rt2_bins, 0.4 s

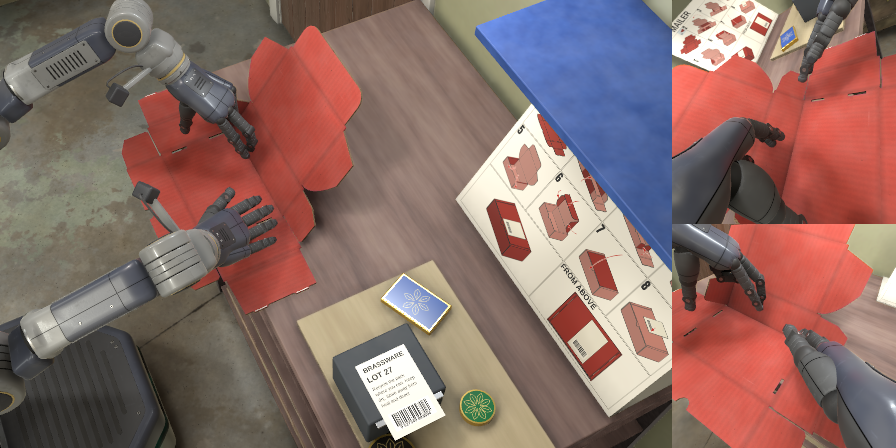R 432 -112 812, -18 45 -88, 97 23 -8, 30, tips 55 104 74, 27 143 98, 5 154 102, -18 145 97, -40 124 84. L 515 59 824, 5 0 -100, -64 77 -3, 96, tips 15 12 123, 23 -106 124, 6 -107 126, -10 -40 66, -21 -39 59. Base. Camera 320 -788 1878, 24 48 -84, 90 -44 0

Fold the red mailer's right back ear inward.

0 143 77 144 147 147 118 176 128 128 128 128 128 128 128 128 128 128 128 128 128 128 128 130 124 106 155 102 51 0 128 128 128 128 128 128 128 128 128 128 128 128 128 128 128 128 128 128
